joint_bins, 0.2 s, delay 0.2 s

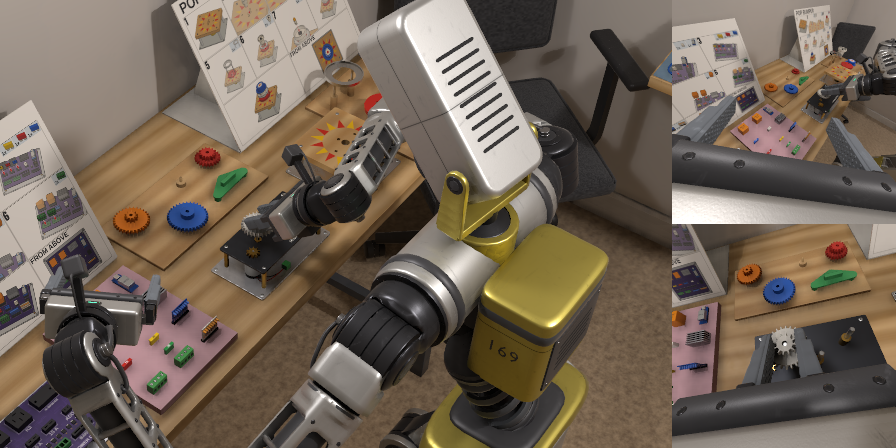R joints 76 19 -90 126 -153 103 96, 427 -12 955, 76 4 -64, 4 -100 0, 25. L joints 10 56 41 110 -66 91 -33, 380 355 1147, 55 -75 -36, -82 -57 -6, 110. Torso joints 389. Base. Camera -392 998 2235, 39 -59 -70, -80 -59 5

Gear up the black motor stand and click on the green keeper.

132 128 121 127 129 124 134 32 128 128 128 128 128 128 128 255 129 128 128 128
